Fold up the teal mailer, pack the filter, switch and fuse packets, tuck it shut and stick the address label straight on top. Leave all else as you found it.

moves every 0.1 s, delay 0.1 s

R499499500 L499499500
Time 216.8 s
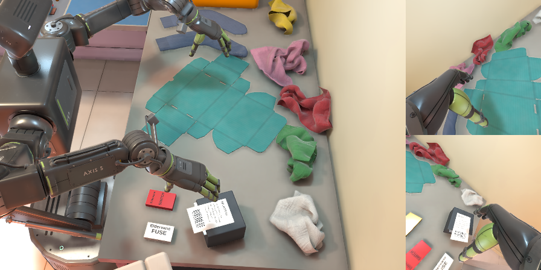C553 R490721372501600500600499503096t515488623i521606624m504606625r487607622l472604602e398665336 L503725501500600500400500498096t515512623i521394624m504394625r487393622l472396602e440713557

R499496501 L499497500
R499491501e500492500 L499491501e500492500
R499483501e500483500 L499483501e500484501
R499476500e499478500 L499475501e500477500
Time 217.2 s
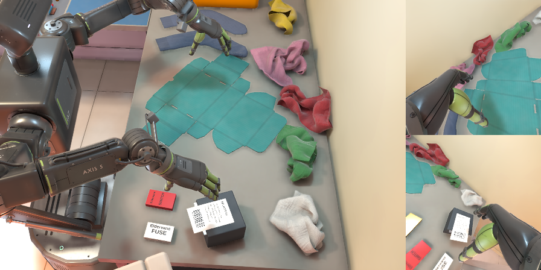C553 R490719372500600500600500503096t515488623i521606624m504606625r487607622l472604602e398663336 L503722501499600500400499498096t515512623i521394624m504394625r487393622l472396602e440711557

R498473500e499478500 L498473500e501477499
R498474500e499478500 L498475500e501477499
R499476501e500478500 L499477500e500478500
R500478501e501479500 L499478501e500479500
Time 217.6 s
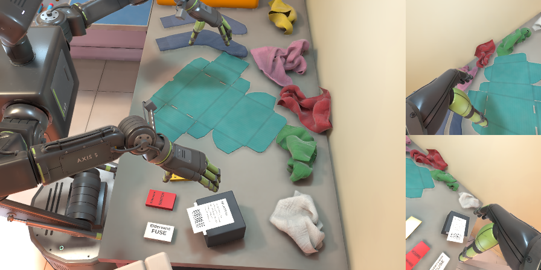C553 R490708372500600500600500503096t515488623i521606624m504606625r487607622l472604602e397654336 L503712501499600500400499498096t515512623i521394624m504394625r487393622l472396602e440701557

R500478500e500479500 L499478501e500479500
R499478500e500479500 L499479500e500479500
R498481501e500479500 L499481500e500480501
R498487501e501482499 L499486500e499485501
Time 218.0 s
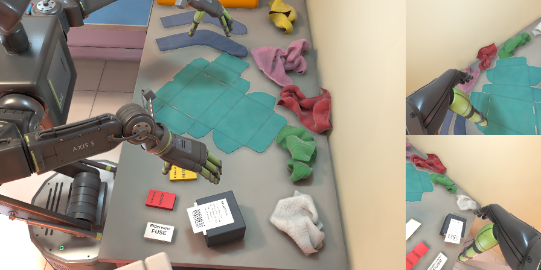C553 R490698372501600500600499503096t515488623i521606624m504606625r487607622l472604602e397643336 L503702501499600500400499498096t515512623i521394624m504394625r487393622l472396602e440690557

R499494500 L499494501
hold
hold
hold
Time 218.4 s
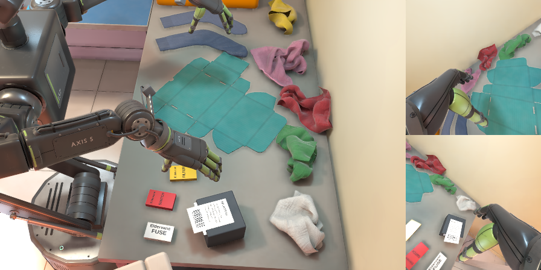C553 R490697372500600500600500503096t515488623i521606624m504606625r487607622l472604602e398640336 L503701501499600500400499498096t515512623i521394624m504394625r487393622l472396602e440689557

hold
B499501500
B493507498
B484517494
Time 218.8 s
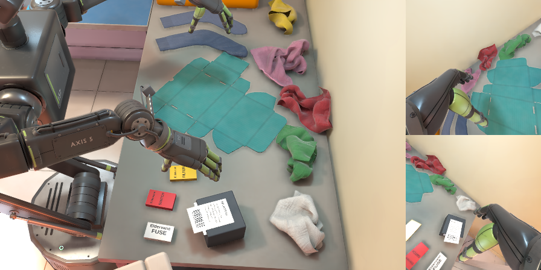C553 R490697372500600501600500503096t515488623i521606624m504606625r487607622l472604602e397640336 L503701501499600500400499498096t515512623i521394624m504394625r487393622l472396602e440689557

B475528490
B467536487
B461542485
B459545485
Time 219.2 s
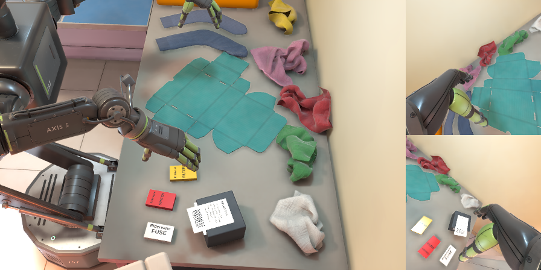C553 R475697381500600500600500500096t515488623i521606624m504606625r487607622l472604602e384640345 L492701510499600500400499501096t515512623i521394624m504394625r487393622l472396602e432688566

B460545485
B463541486
B468535487
B475527490
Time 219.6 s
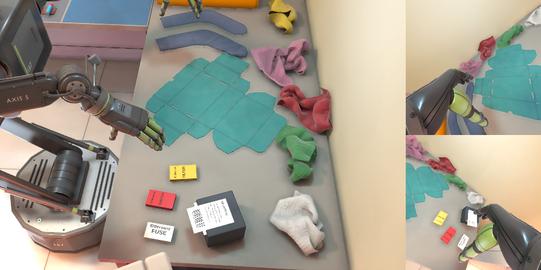C553 R455697395501600500600499495096t515488623i521606624m504606625r487607622l472604602e363640363 L477701523500600499400500505096t515512623i521394624m504394625r487393622l472396602e420689581

B484517494
hold
hold
hold
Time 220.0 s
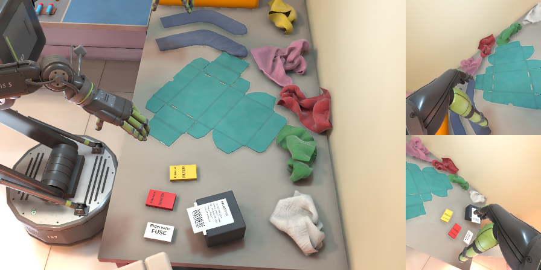C553 R448697399501600500600499494096t515488623i521606624m504606625r487607622l472604602e353641371 L472701527500600500400500507096t515512623i521394624m504394625r487393622l472396602e415688588

hold
hold
hold
hold
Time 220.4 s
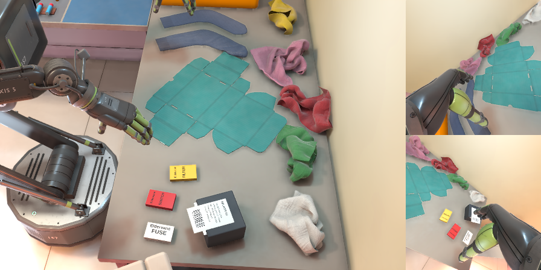C553 R449697398500600500600500494096t515488623i521606624m504606625r487607622l472604602e353640371 L473701526499600500400499507096t515512623i521394624m504394625r487393622l472396602e415688588

hold
hold
hold
Lt501500500i500499500
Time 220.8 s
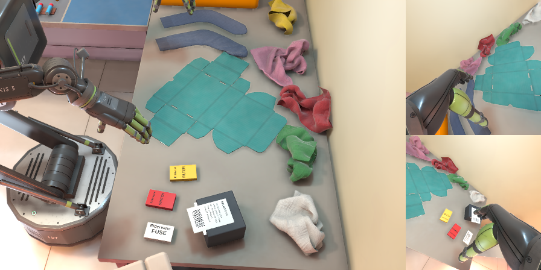C553 R449697399500600500600500494096t515488623i521606624m504606625r487607622l472604602e353640371 L473701526499600500400499507096t515512623i521394624m504394625r487393622l472396602e415688588

Lt520488503i501493497m500496500r500499500
Lt550458495i502483492m500486497r499491497l499498499
Lt558429477i504469479m500466488r498484494l495492495
Lt533413458i505471478m500466485r496471483l491486489
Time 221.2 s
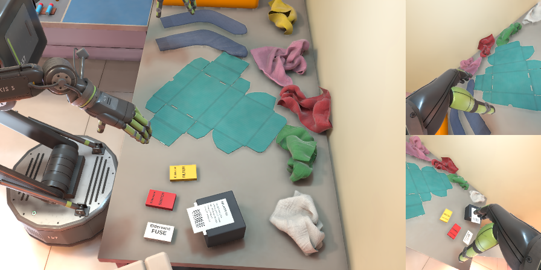C553 R449697399501600500600499494096t515488623i521606624m504606625r487607622l472604602e353640371 L473701526499600500400499507089t553487623i522384620m504384624r487387620l471394602e415688588

Lt493423456m500473483l491486486
Lt477454473i502491491m500486488r498486489l494491490
Li501495494m501492492r499491491
Lt490494498r499493493l498497496
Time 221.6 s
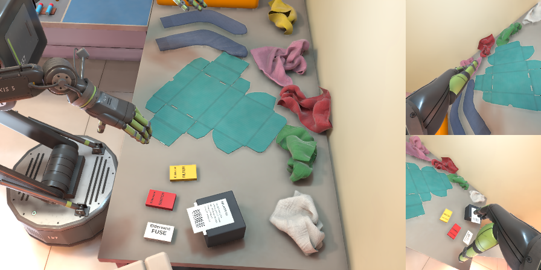C553 R449697399500600500600500494096t515488623i521606624m504606625r487607622l472604602e353640371 L473701526499600500400499507029t562400576i526362603m504349605r483361604l462381591e415688588

Rt501500500i500501500 Li500496495
Rt520512503i501507497m500504500r500501500
Rt550542495i502517492m500514497r499509497l499502499 Ll499497496
Rt558571477i504531479m500534488r498516493l495508495 Li501496495
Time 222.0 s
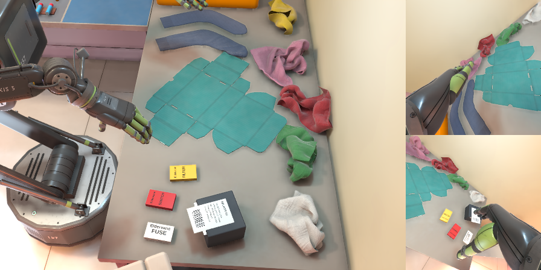C553 R449697399500600500600500494096t528494625i522608623m504609625r487608622l472604602e353640371 L473701526499600500400499507028t556396575i526361602m505347602r483355598l461381590e415688588

Rt533587458i504529478m500533485r496529483l491514489
Rt493577456m501527483l491514486
Ri502509491r497519485l494509490
Rt480520490i501505494m500508492r499509491
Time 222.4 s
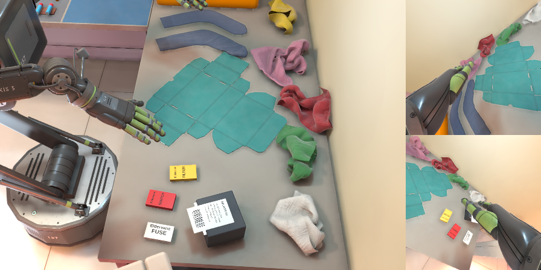C553 R449697399500600500600500494031t566598577i526638604m505649606r483639603l463619591e353640371 L473701526499600500400499507028t556396575i527360601m505347602r483355597l461380589e415688588

Rt490506498r499506494l498503496 Li500497496
Ri501504495
R499499500m500501499r500501499
R499498497501501499500l499503496
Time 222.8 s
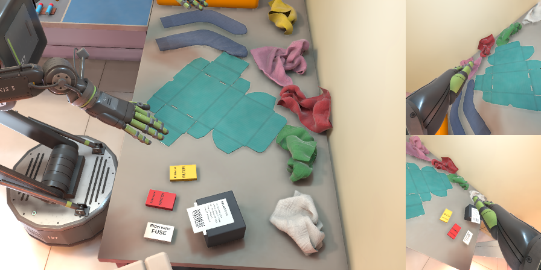C553 R449697399500600500600500494027t556604575i526639603m504653602r482645597l461619590e353640371 L473701526499600500400499507028t556396575i527360601m505347602r483355597l461380589e415688588

R499497494502502499500i500504495r500500499
R498496491502502498500r500500499
R498496487503503498500r499500500e494514489
R498496484504504498500r500500501e493518487
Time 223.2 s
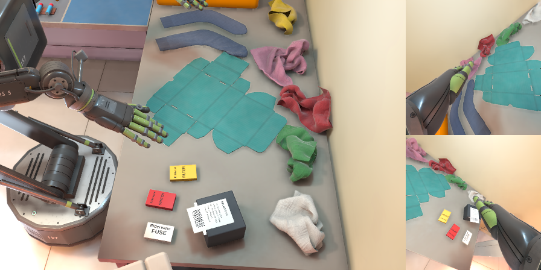C553 R449696396503600503600498491028t556604575i526640601m504653602r482645597l461619589e352642370 L473701526499600500400499507028t556396575i526360601m505347602r483355597l461380589e415688588

R498497482505505497500r500500501e492520486
R497498480506505497500i501503496e490522486
R497499478507506497500r500501498e490526485
R496501476508506497500e490530485
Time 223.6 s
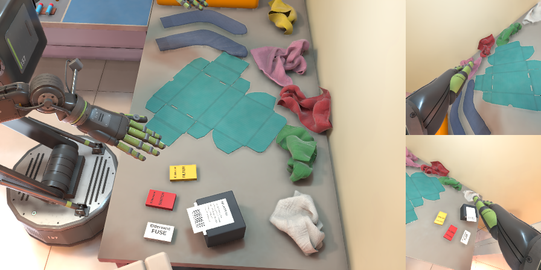C553 R448696386508599513598495482028t556604575i526640601m504653602r482645598l461620589e347654362 L473701526499600500400499507028t556396575i526360601m505347602r483355597l461380589e415689588

R496503475508507497500e491534485
R496507475509507497500i500503496r500501498e492538486
R496510476510507497500e493543487
R496514477511507498500e494546489
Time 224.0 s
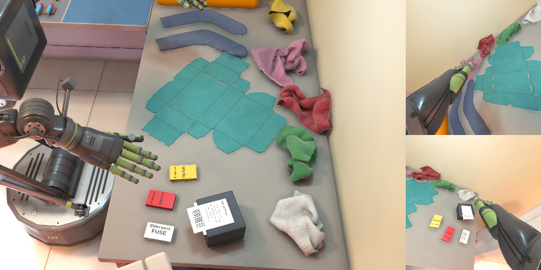C553 R447698377513596523596493473028t556604575i526640601m504653602r482643600l461620589e344666357 L473701526499600500400499507028t556396575i526360601m505347602r483355598l461380589e415689588

R497518479512506499500
R499521482512505499500r500503497
R501525485512505499500
R503528488511504499500r500503496e508556503
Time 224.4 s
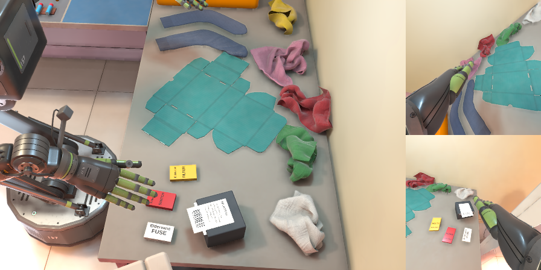C553 R447706368518590539593497463028t556604575i526640601m504653602r482644599l461620589e343686354 L473701526499600500400499507028t556396575i526360601m505347602r483355598l461380589e415688588

R506531490509502498500r500502497e513556507
R510533493507499498500r500500499e517553511
R513535496504497499500r500499501e522549515
R517536501501495499500e528548520
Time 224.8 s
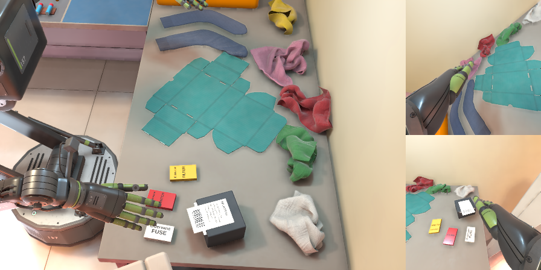C553 R451722364520584551593500463028t556604575i526640601m504653602r482645597l461620589e350715358 L473701526499600500400499507028t556396575i526360601m505347602r483355597l461380589e415689588

R522538507498493499500e533545525
R525538515497491499500e537540529
R528536523496489499500e539534532
R530534531495487499500e541528535
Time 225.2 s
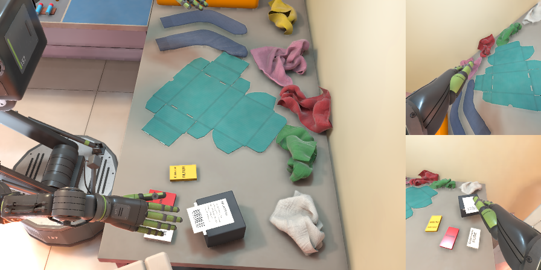C553 R460738368515585551596499473028t556604575i526640601m504653602r483645598l461620589e362729366 L473701526499600500400499507028t556396575i526360601m505347602r483355597l461380589e415688588

R531530539495485499500e543522538
R531525546494483499500e543516540
R530519551492481499500e543509541
R529513553490480499500e542502541
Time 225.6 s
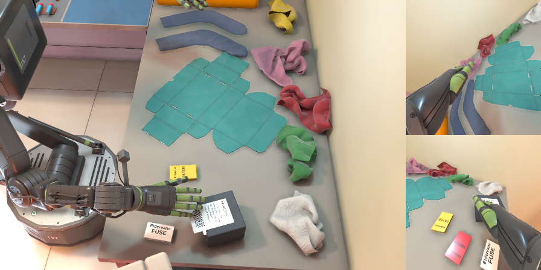C553 R473751385504588547600497497028t556604575i526640601m504653602r482645598l461620589e380739382 L473701526499600500400499507028t556396575i526360601m505347602r483355597l461380589e415688588

R527509555489478498500e540497541
R525504555489477497500e537493541
R522500554488477496500e533490539
R519496552487478496500e529487537
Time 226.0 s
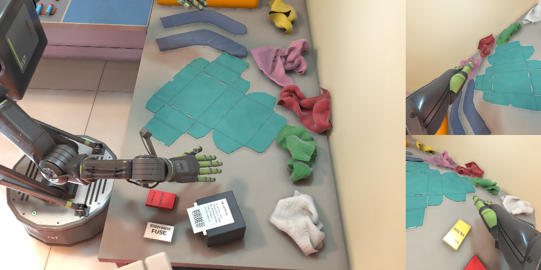C553 R486755411493595529594496534028t556604575i526640601m504653602r482645598l461620589e400737404 L473701527499600500400499507028t556396575i526360601m505347602r483355597l461380589e415688588

R515493548488478496500e525485535
R512490544489479496500e522484533
R509490540490481496500e518484530
R507490536490483496500e515485526
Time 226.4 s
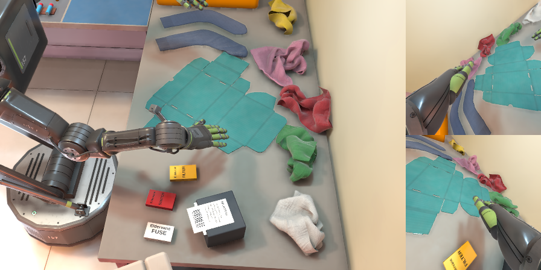C553 R491752428492599512581499559028t556604575i526640601m504653602r483645598l461620589e408732415 L473701527499600500400499507028t556396575i526360601m505347602r483355598l461380589e415688588

R505490530491485496500e512486522
R503491524493487497500e509488518
R502491518495490498500e507489514
R501494513497493499500e504492510
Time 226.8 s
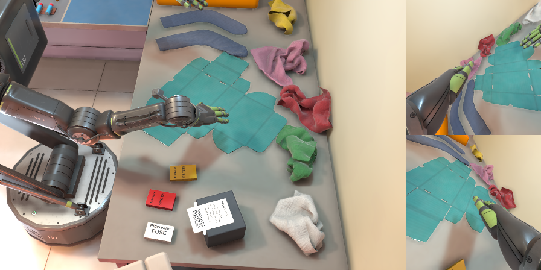C553 R494749440496600498565505576028t556604575i526640601m504653602r483645598l461620589e414725426 L473701527499600500400499507028t556396575i526360601m505347602r483355598l461380589e415688588

R500496507498496499500
R499498502
hold
hold
